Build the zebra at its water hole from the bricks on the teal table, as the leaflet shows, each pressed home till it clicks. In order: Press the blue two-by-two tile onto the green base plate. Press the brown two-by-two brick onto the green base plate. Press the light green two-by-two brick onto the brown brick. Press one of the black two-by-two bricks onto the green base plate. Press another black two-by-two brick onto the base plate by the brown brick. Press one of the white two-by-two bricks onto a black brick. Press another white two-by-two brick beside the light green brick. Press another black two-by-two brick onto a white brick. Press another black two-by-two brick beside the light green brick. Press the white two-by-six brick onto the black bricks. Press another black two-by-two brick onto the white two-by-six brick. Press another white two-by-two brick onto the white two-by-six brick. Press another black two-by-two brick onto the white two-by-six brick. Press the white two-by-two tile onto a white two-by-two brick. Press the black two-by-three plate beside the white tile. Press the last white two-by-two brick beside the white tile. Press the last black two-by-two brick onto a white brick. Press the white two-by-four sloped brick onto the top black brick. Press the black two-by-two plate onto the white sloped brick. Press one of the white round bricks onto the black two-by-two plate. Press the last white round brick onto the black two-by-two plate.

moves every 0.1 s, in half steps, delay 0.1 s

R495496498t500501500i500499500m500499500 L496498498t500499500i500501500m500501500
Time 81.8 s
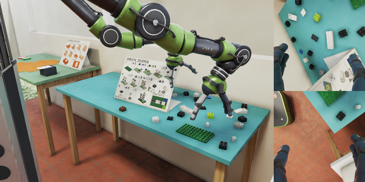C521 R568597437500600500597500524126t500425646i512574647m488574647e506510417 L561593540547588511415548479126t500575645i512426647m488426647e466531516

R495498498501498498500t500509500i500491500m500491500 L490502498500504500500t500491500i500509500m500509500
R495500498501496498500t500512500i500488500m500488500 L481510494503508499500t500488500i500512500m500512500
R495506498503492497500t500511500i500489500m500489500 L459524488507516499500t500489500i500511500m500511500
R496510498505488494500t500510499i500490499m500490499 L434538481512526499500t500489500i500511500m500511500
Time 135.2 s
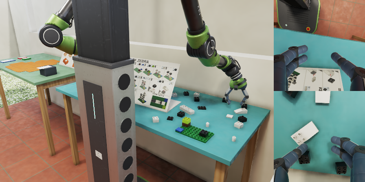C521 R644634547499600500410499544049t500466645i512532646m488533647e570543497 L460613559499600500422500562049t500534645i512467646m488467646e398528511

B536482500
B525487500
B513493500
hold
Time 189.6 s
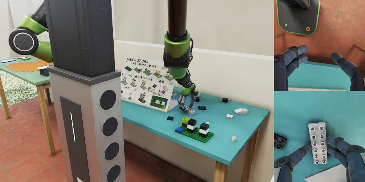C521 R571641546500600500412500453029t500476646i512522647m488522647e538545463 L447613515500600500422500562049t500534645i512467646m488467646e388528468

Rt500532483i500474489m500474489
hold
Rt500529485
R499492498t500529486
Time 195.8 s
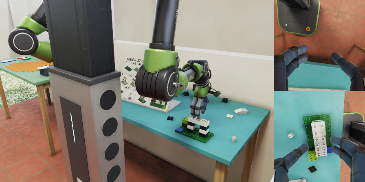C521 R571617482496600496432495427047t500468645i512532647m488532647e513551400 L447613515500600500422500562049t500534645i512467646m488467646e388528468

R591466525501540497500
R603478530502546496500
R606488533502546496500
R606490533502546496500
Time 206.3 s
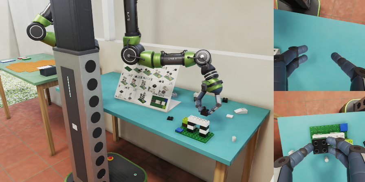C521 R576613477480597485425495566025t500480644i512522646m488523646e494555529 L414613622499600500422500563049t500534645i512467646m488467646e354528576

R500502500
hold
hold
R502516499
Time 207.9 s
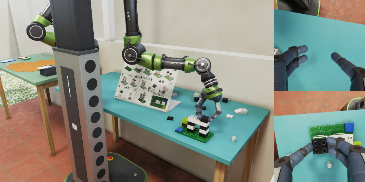C521 R576621476480597484426496567025t500480644i512522646m488522645e496555528 L413613622500600500422500563049t500534645i512467646m488467646e354528576

R500520500
R500512500
R498504501
R498502501
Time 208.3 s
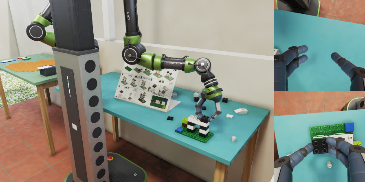C521 R576621476480597485426495567025t500481644i512522646m488522646e496555528 L413613622500600500422500563049t500534645i512467646m488467646e354528576

hold
hold
hold
R498502501t500523490i500480494m500481494
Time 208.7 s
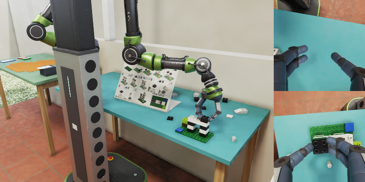C521 R576621476480597485426495567025t500481644i512523646m488522646e495555528 L414613622500600500422500563049t500534645i512467646m488467646e354528576

Rt500508497i500493498m500493498
R500500500t500499500i500501500m500501500
R500498500t500498500i500502500m500502500
R500490500t500497500i500503500m500504500
R498478501t500497500i500504500m500504500
R498462501t500489501i500508500m500510501
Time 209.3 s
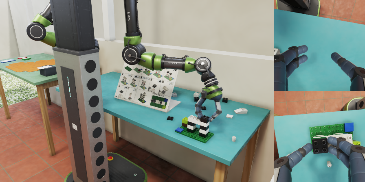C521 R576620476480597485426495567031t500477644i512526647m488526646e495555528 L414613622499600500422500563049t500534645i512467646m488467646e354528576

R499454506m500507501
R504454528502500499500
R511464559502500496500
R517478594502498496500
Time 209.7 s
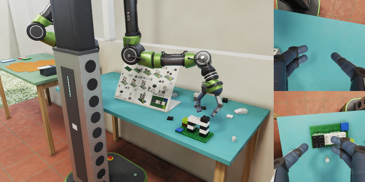C521 R577613479481597485426495567048t500467645i512533647m488533647e494555529 L413613622499600500422500563049t500534645i512467646m488467646e354528576

R521490615504498495500t500499500
R522500628504496495500
R523504630506496494500
R524508632506496494500
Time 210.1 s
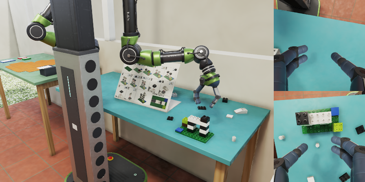C521 R580611495483598486425497566049t500466645i512533647m488533647e491555529 L413613622499600500422500563049t500534645i512467646m488467646e354528576

R524510632507496496500
R524512632507496496500
R524512632507496496500
R522512633506496494500
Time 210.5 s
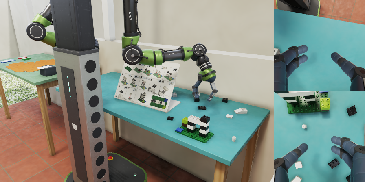C521 R584613521487598488423497564050t500466645i512533647m488533647e492555529 L413613622499600500422500563049t500534645i512467646m488467646e354528576

R524512632507496493500
R524514632507496493500
R524514632508496495500
R523514630507496496500
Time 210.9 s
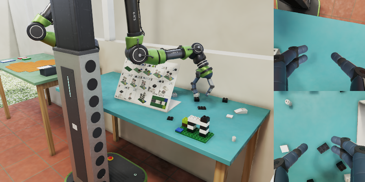C521 R589615543491599491421499562050t500466645i512533647m488533647e498555530 L414613622499600500422500563049t500534645i512467646m488467646e354528576

R523514630507496496500
R523516630506496494500
R521518631507496493500
R523520630507496493500
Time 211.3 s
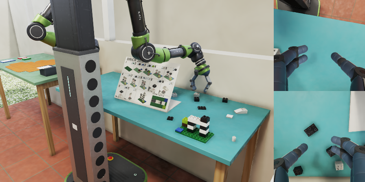C521 R593618566494600494420499560050t500466645i512533647m488533647e507554536 L414613622499600500422500563049t500534645i512467646m488467646e354528576

R523524630507496496500
R524528627507496496500
R522534624507496496500
R519542611
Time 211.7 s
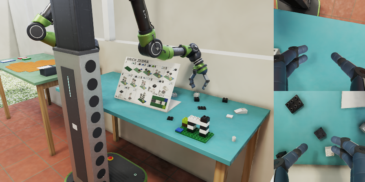C521 R597623588497600497418500558050t500466645i512533647m488533647e516551546 L414613622499600500422500563049t500534645i512467646m488467646e354528576

R515548595505498497500
R509548563505498497500
R505542535
R501526513
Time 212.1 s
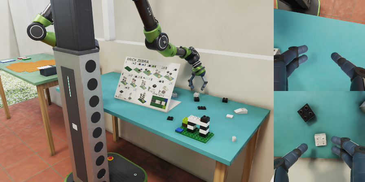C521 R600631603499600499418500557050t500466645i512533647m488533647e526545558 L414613622499600500422500563049t500534645i512467646m488467646e354528576

hold
hold
hold
R500512496t500504500i500496500m500496500
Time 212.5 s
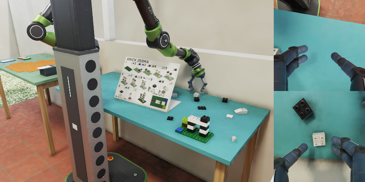C521 R600633604499600500418500557050t500466645i512533647m488533647e528543560 L414613622499600500422500563049t500534645i512467646m488467646e354528576

R500526496t500505500i500495500m500495500
R500540496t500505500i500495500m500495500
R501542497t500505500i500495500m500495500
R499530498t500505500i500495500m500495500
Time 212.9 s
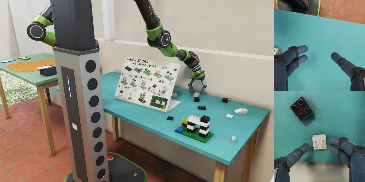C521 R600638604500600500417500556040t500471645i512529647m488528647e529542562 L414613622499600500422500563049t500534645i512467646m488467646e354528576

Rt500505500i500495500m500495500
R499504498t500505500i500495500m500495500
Rt500505500i500495500m500495500
Rt500502500i500495500m500495500
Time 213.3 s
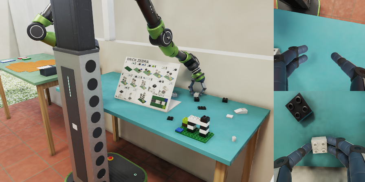C521 R600641604500600500418500557030t500476645i512524647m488523647e532540564 L414613622499600500422500563049t500534645i512467646m488467646e354528576

Rt500506498i500495498m500495498
Rt500518493i500486495m500486495
Rt500530486i500478491m500478491
Rt500531484i500476490m500476490
Ri500475490m500475490
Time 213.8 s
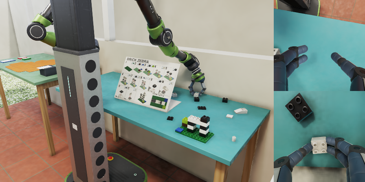C521 R600641604499600500418500557026t500478645i512521646m488521646e532539564 L414613622499600500422500563049t500534645i512467646m488467646e354528576

R499492498
R499482498t500529486
R497464492500506500500
R493444478500514500500
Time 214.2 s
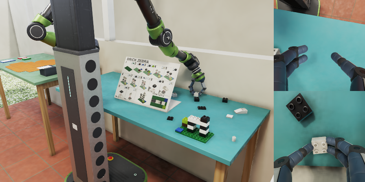C521 R600640604500600500418500557025t500480644i512522646m488521646e531540563 L414613622499600500422500563049t500534645i512467646m488467646e354528576

R486430452500526500500
R476428418500536500500
R471434391501544502500
R467446374501548502500
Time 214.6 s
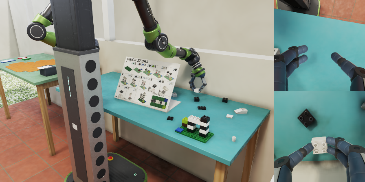C521 R598630598500600500425500566025t500480644i512522646m488521646e524546555 L414613622499600500422500563049t500534645i512467646m488467646e354528576

R468456371501548502500
R468466371501548502500
R467472374499550503500
R468474376498550501500
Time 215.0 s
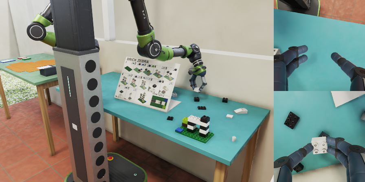C521 R593622576500600502446498584025t500480644i512522646m488521646e514552542 L414613622499600500422500563049t500534645i512467646m488467646e354528576

R468476378498550501500
R469478380500550500500
R469482380500550500500
R470482382500550500500
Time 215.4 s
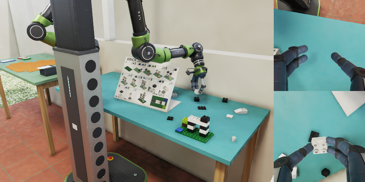C521 R588618556500600502473498596025t500480644i512522646m488521646e506554534 L414613622499600500422500563049t500534645i512467646m488467646e354528576

R470484382499550503500
R470484382501550502500
R469484380500548500500
R468486378500548500500i500474489m500474489
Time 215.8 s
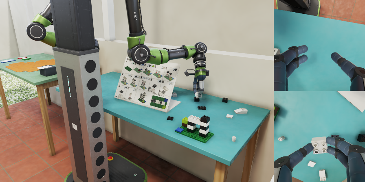C521 R583615535500600503503497600025t500480644i512522646m488521646e500555530 L414613622499600500422500563049t500534645i512467646m488467646e354528576

R468486376498548501500
R467486374498550501500
R468486371500550500500
R466488368500550500500
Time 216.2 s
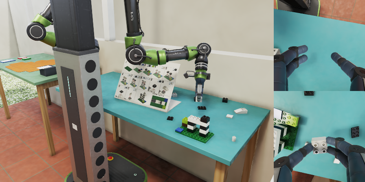C521 R578612514501600504531496595025t500480644i512522646m488521646e497555529 L413613622500600500422500563049t500534645i512467646m488467646e354528576

R468492367500546500500
R469496373498542501500
R473504394498534501500
R480512423497526499500
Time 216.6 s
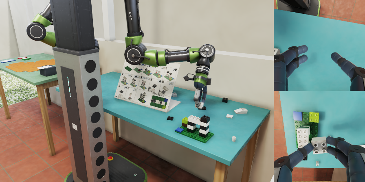C521 R573611495502600505554495584025t500480644i512522646m488521646e498555528 L414613622500600500422500563049t500534645i512467646m488467646e354528576

R490514454497516499500
R496510479
R498504494
hold
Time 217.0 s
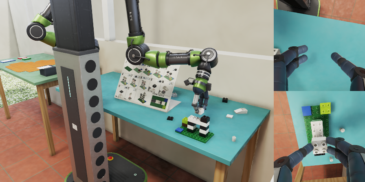C521 R570613482503600504566495575025t500480644i512522646m488521646e500555526 L414613622499600500422500563049t500534645i512467646m488467646e354528576

hold
R497506502
R495514503
R495524503
R498530501
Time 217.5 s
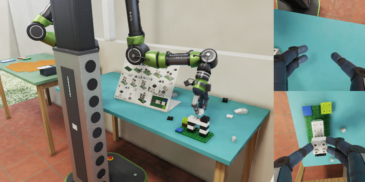C521 R569614482503600503566496575025t500480644i512522646m488521646e500555526 L414613622499600500422500563049t500534645i512467646m488467646e354528576

R500528500
R502520499t500528487
R502512499
hold
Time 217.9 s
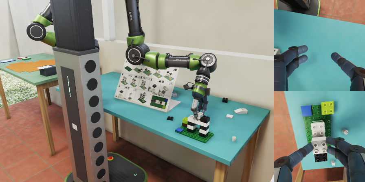C521 R569618482503600503566496575025t500479644i512522646m488521646e500555526 L414613622499600500422500563049t500534645i512467646m488467646e354528576

R500506500
R500508500
hold
R500504500
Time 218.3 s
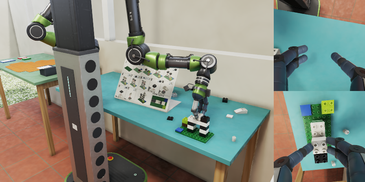C521 R569620482503600503566496575025t500479644i512522646m488521646e500555526 L414613622499600500422500563049t500534645i512467646m488467646e354528576

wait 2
R500506500
R500510500
R500514500
R498518501
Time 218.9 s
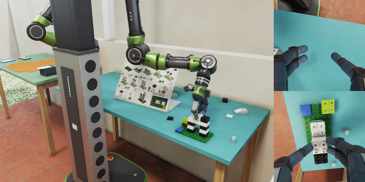C521 R569620482503600503566496575025t500480644i512522646m488521646e500555526 L413613622500600500422500563049t500534645i512467646m488467646e354528576

R500518500
R498518501
R500520500
R500518500t500529485i500475490m500475490
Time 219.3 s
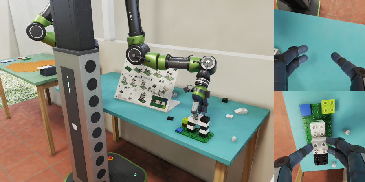C521 R569621482503600503566496575025t500480644i512521646m488521646e501555526 L413613622500600500422500563049t500534645i512467646m488467646e354528576

R500510500
R498502501
R498500501
hold
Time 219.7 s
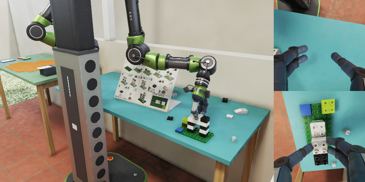C521 R569621482503600503566495575025t500480644i512522646m488522646e500555526 L413613622500600500422500563049t500534645i512467646m488467646e354528576

hold
hold
R500500500t500523490i500481493m500481493
Rt500508497i500493498m500493498
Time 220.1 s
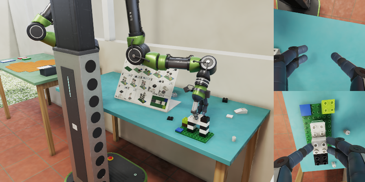C521 R569621482503600503566495575025t500480644i512522646m488521646e500555526 L414613622499600500422500563049t500534645i512467646m488467646e354528576

R500498500t500499500i500501500m500501500
R500496500t500498500i500502500m500502500
R500488500t500497500i500503500m500503500
R500476500t500497500i500504500m500504500
R500462500t500490501i500508500m500509500
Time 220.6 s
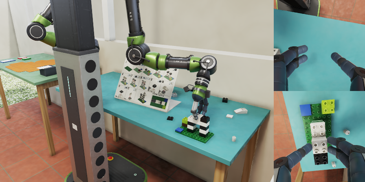C521 R569620482503600503566496575031t500477644i512524646m488524647e500555526 L414613622499600500422500563049t500534645i512467646m488467646e354528576

R502456506
R517462530498496501500t500493501
R536478560498492501500m500502500
R548496595498486501500i500501500
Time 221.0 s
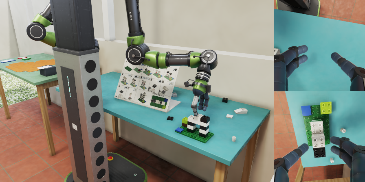C521 R570614483503600503566496575047t500468645i512532646m488532647e500555526 L413613622499600500422500563049t500534645i512467646m488467646e354528576

R552510619501484502500i500501500
R546518632501480502500t500499500
R542520637500478500500
R536522638500476500500
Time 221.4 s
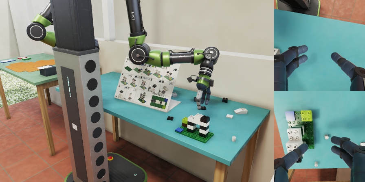C521 R578614501502600502559497581049t500467645i512533646m488533647e503555527 L414613622499600500422500563049t500534645i512467646m488467646e354528576

R531524639500476500500
R528528638501474502500
R527528639500474500500
R527528639500472500500
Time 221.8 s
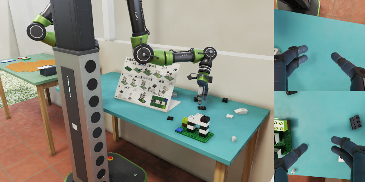C521 R584618524501600501546499589049t500466645i512533646m488533647e507554530 L414613622499600500422500563049t500534645i512467646m488467646e354528576

R525528640500472500500
R523528641501472502500
R523528641501472502500
R522528640502472499500
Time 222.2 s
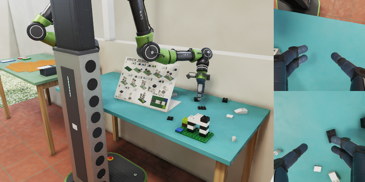C521 R588623548500600500531500595050t500466645i512533646m488533647e514553536 L414613622499600500422500563049t500534645i512467646m488467646e354528576

R521530638502474499500
R519530630500476500500
R518530619500480500500
R515528590500484500500
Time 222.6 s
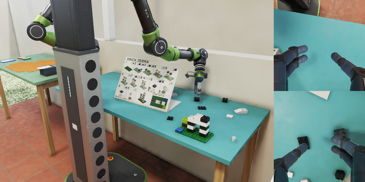C521 R592628569500600500518500598050t500466645i512533646m488533647e524548547 L414613622499600500422500563049t500534645i512467646m488467646e354528576

R510524560502490499500
R505514530
hold
R498500501
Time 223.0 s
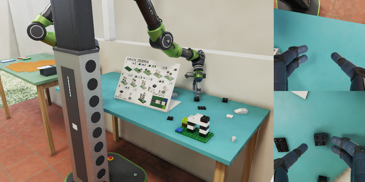C521 R595633585500600499509501600050t500466645i512533646m488533647e532543556 L414613622499600500422500563049t500534645i512467646m488467646e354528576

hold
hold
hold
R501512497t500504500i500495500m500495500
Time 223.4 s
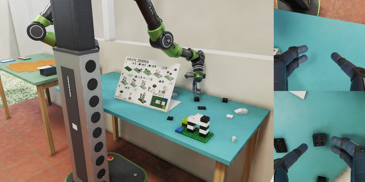C521 R594634585500600500509500600050t500466645i512533646m488533647e532543556 L414613622499600500422500563049t500534645i512467646m488467646e354528576

R501526494
R501540494t500504500m500495500
R500542496t500504500i500495500m500495500
R499530498t500504500i500495500m500495500
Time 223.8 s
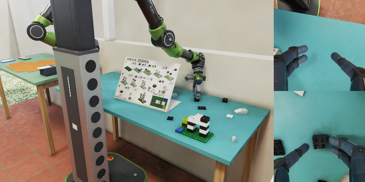C521 R595638584500600500509500600041t500470645i512528646m488528647e534541558 L414613622499600500422500563049t500534645i512467646m488467646e354528576

Rt500504500i500495500m500495500
Rt500504500i500495500m500495500
Rt500504500i500495500m500495500
Rt500504500i500496500m500495500
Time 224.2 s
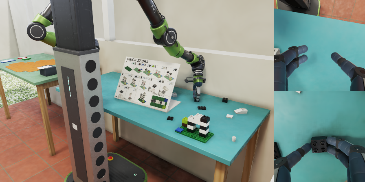C521 R595641584500600500509500600032t500474645i512523646m488523647e537539560 L414613622499600500422500563049t500534645i512467646m488467646e354528576

R499500498t500499500i500500501m500499500
Rt500511496i500492497m500491497
R499500498t500523490i500482493m500482493
Rt500531485i500475489m500475489
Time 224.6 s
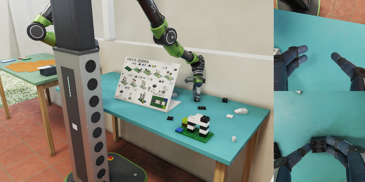C521 R595641584500600500509500600028t500475645i512521647m488521647e537539560 L414613622499600500422500563049t500534645i512467646m488467646e354528576

hold
hold
hold
R497498499t500528488
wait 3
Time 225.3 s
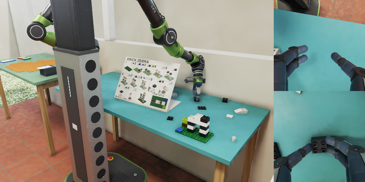C521 R595641584500600500509500600025t500478643i512520646m488520646e537539560 L414613622499600500422500563049t500534645i512467646m488467646e354528576

R499488498
R500478493501500502500
R507472470506504506500
R514472439511508510500
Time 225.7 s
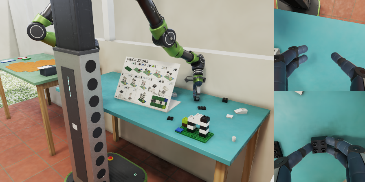C521 R595640584500600500509500600025t500478643i512520646m488520646e536540559 L414613622499600500422500563049t500534645i512467646m488467646e354528576

R511472405516512511500
R500472384520512509500
R477472375518512505500
R454474375512510500500
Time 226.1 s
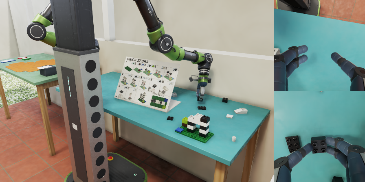C521 R596635569494599510515491598025t500478643i512520646m488520646e531546548 L414613622499600500422500563049t500534645i512467646m488467646e354528576

R437474381501514494500
R428476387493520493500
R431476395489526493500
R438480406485530495500
